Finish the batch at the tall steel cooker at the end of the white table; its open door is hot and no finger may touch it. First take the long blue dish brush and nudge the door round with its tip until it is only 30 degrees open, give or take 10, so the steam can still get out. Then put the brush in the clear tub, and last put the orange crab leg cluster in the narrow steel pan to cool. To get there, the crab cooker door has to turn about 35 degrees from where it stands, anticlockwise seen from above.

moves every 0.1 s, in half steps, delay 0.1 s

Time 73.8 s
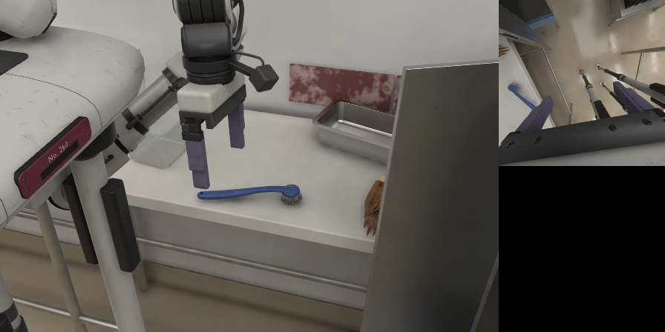C535 R491604405505599490463492407110e484595486

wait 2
R504504505
R510508511500498500500
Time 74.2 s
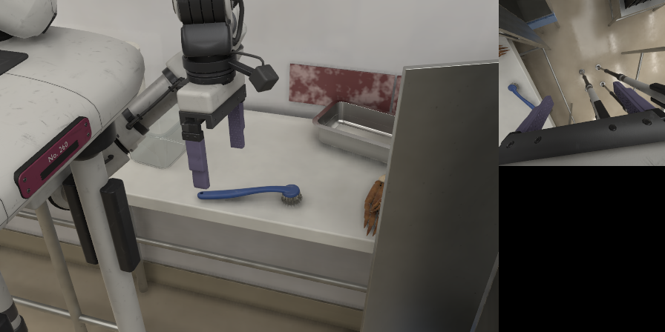C535 R491605405505599490463492407110e485595486

R518514521499496498500e490504525
R523520530501494497500e481504536
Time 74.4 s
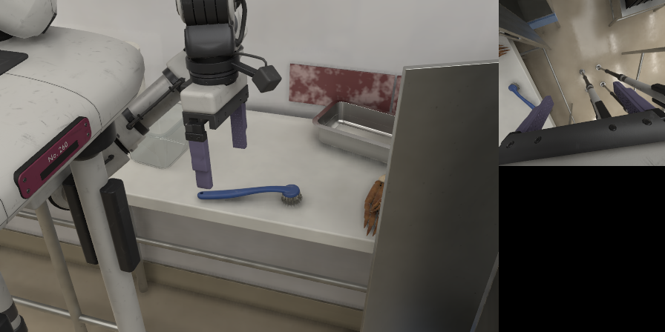C535 R492605406505599490464492407110e484596487

R526526538501494497500e477506544
R529532547501494497500e473510550
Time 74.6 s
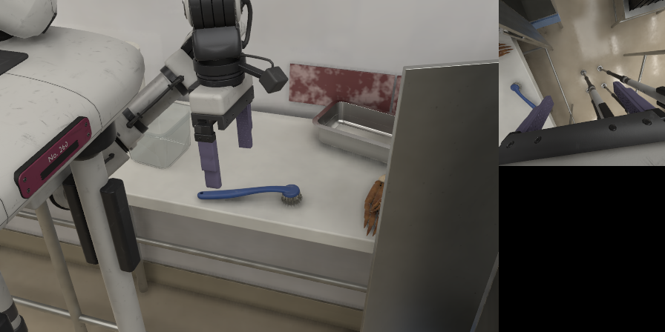C535 R495609410507599490466493406110e481596493

R533538558501492496500e466514561
R536542566501492496500e459516565
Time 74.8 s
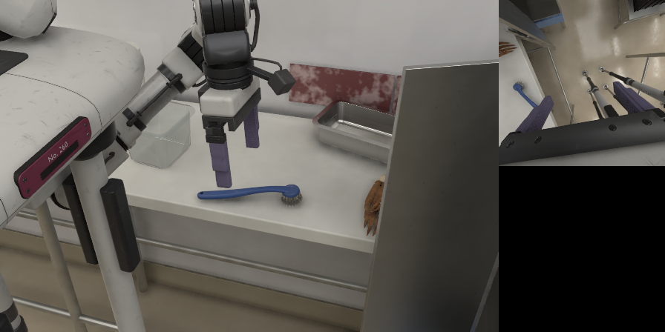C535 R499613416508599491469493405110e478598499

R535544575501492496500e452516568
R532550584501490496500e442518571
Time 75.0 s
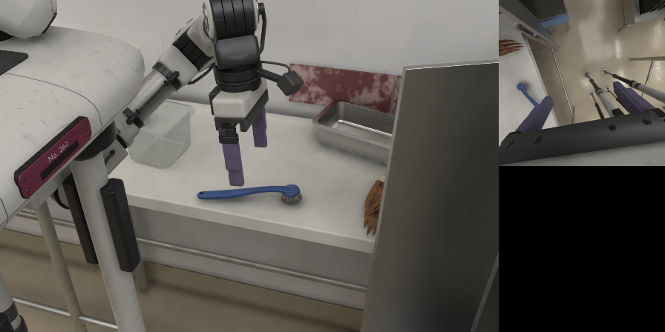C535 R502617424510599491471494404110e473599506

R526552593501490496500e432518572
R520556599502490495500e423518571
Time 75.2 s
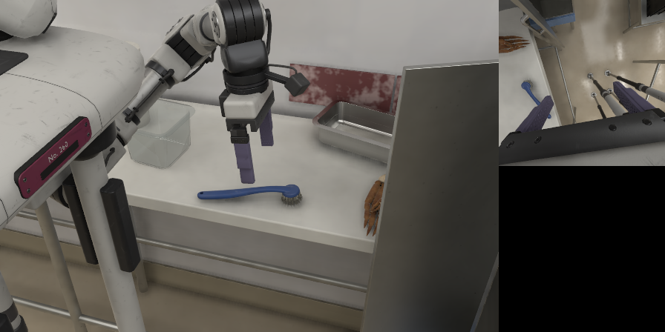C535 R505621431511599491474494404110e470600510

R513558604502490495500e416520568
R505560606502490495500e406522565
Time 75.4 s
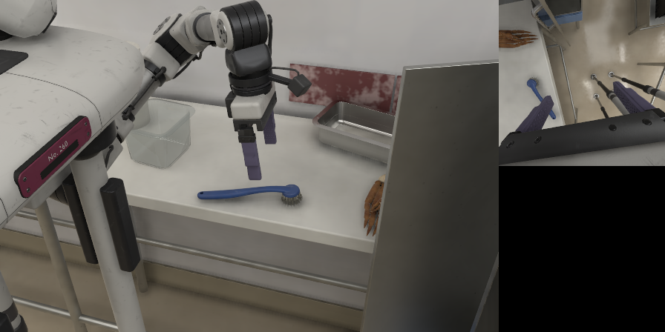C535 R507627441513599492477496403110e462602517

R497560607502490495500e400522558
R488560606502492495500e394520550
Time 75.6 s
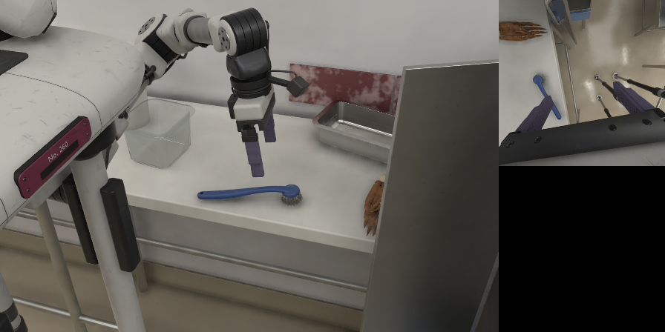C535 R507635455516599494482497402110e447606527

R479558603502492495500e390522543
R470558597501492496500e385524536
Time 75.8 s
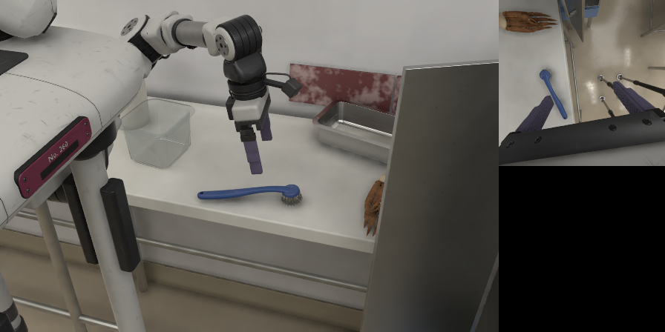C535 R505642466518598495484498401110e436609532

R464556591501494496500e388522524
R459552584501494497500e389518515
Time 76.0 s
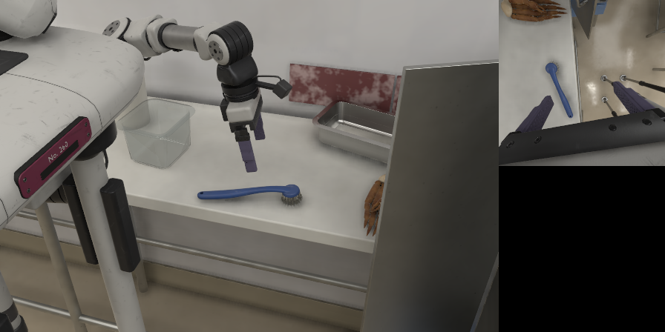C535 R501648475519598495487498401110e424611535

R456548575503494497500e394516507
R455546565502496495500e399518501
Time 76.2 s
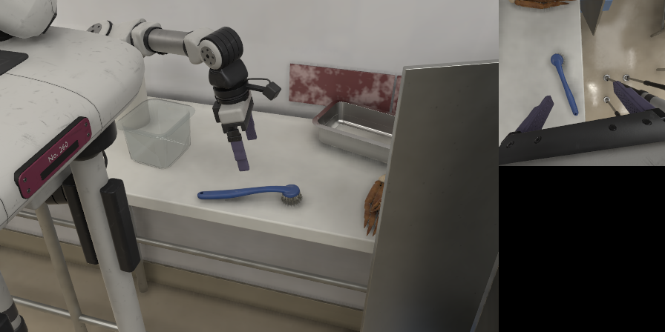C535 R497653483521598496489499401110e413613536

R454542556501496496500e405518495
R456538549501496497500e410514491
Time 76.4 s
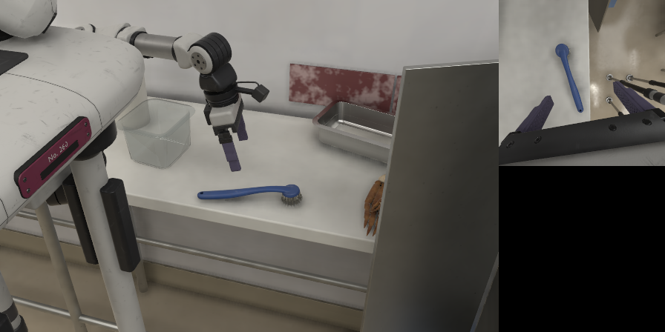C535 R492657489522597497490499401110e402615536

R459534540501496497500e421512487
R462528532501498497500e434514487
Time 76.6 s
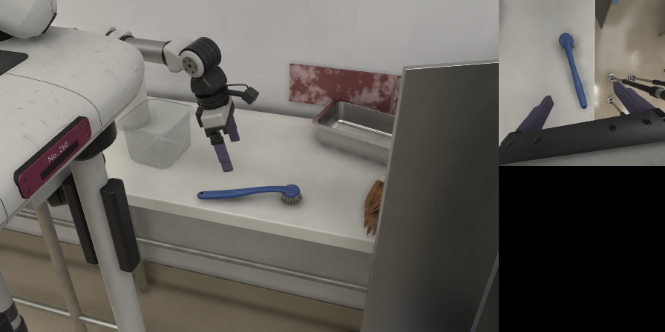C535 R487661493524597498491500400110e394616535

R466524525501498497500e442512486
R472518518499498498500e453510487
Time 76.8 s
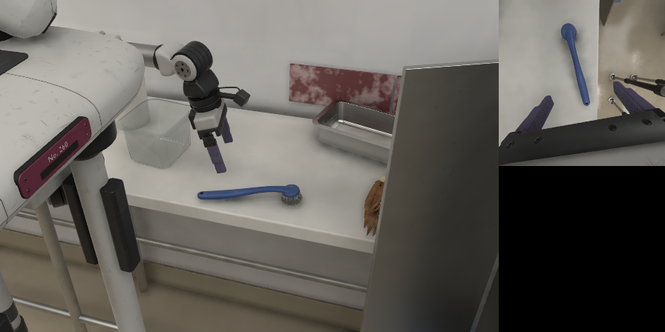C535 R484663496525597498492500400110e388618533

R479514514499498498500e464508489
R486510509e476502491
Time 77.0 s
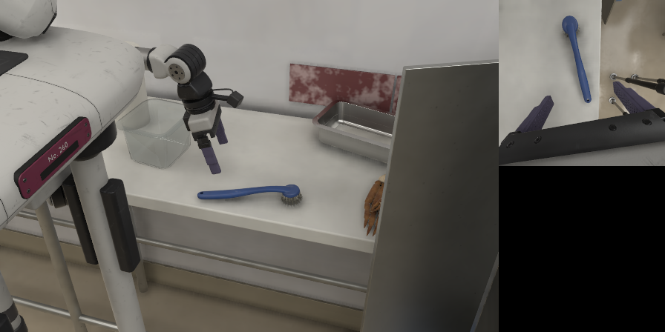C535 R482665497525597498493500400110e384619532

R493506505e489504498
Re496500499
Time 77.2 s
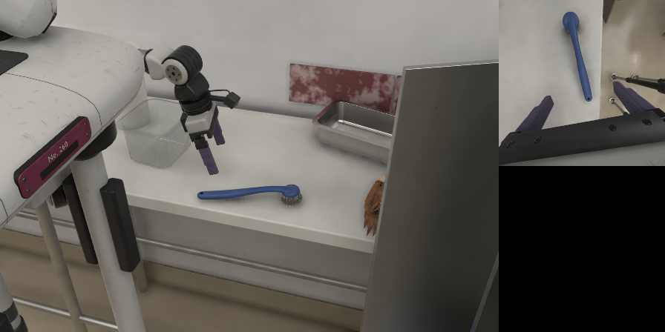C535 R481666498526597498493500400110e383619532

R500500500
hold
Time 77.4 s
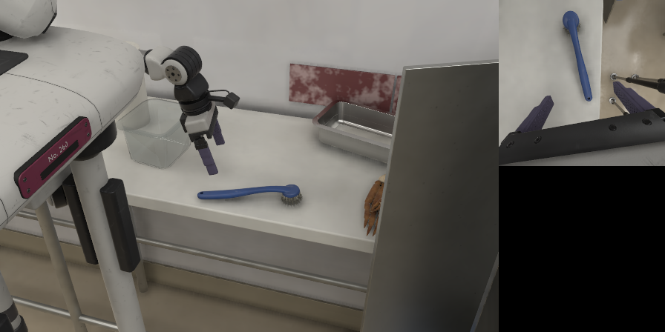C535 R481666498526597498493500400110e382619531

hold
R502528499500500500460
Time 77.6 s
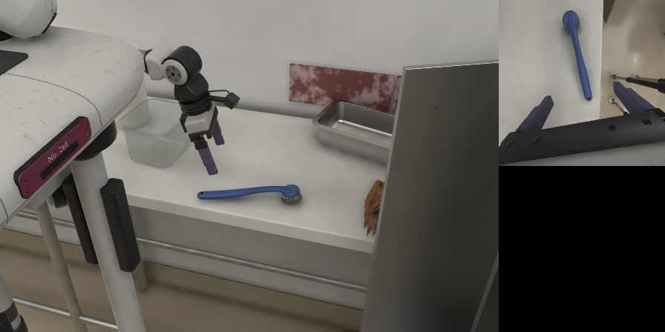C535 R481666498525597498493500400110e382619531

R505560496502500499460
R506582494502500499460
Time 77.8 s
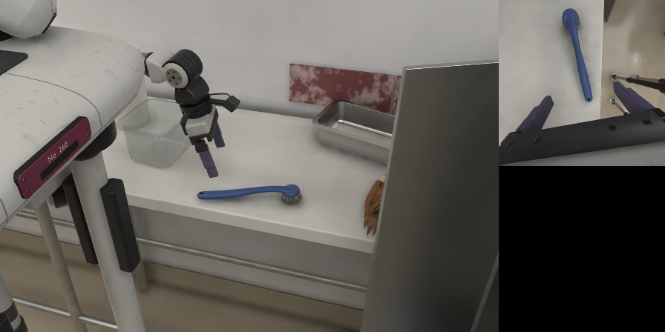C535 R481672498526597498493500400110e383621532

R508586493
R507576495499500498460
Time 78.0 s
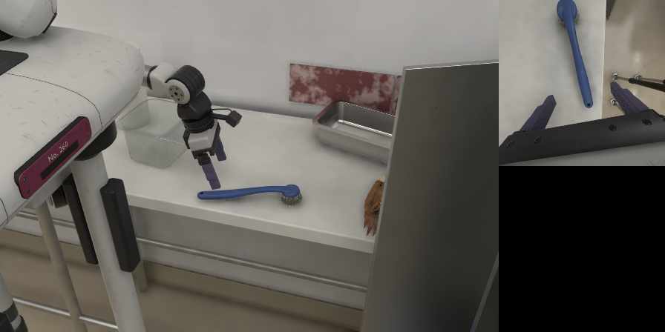C535 R482678497526597499493501400093e384622533

R507558495499500498472
R508544497500500500500
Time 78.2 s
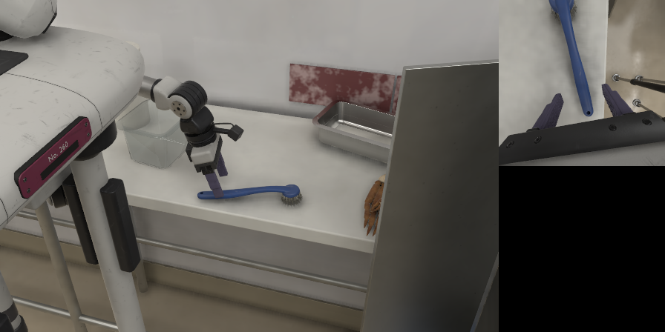C535 R483686497526596498493500400064e385625534

R510536499
R506522500
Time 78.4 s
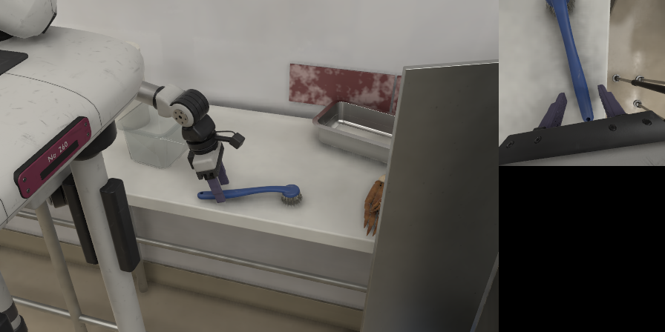C535 R484691496526597498493500400058e387628535

hold
hold
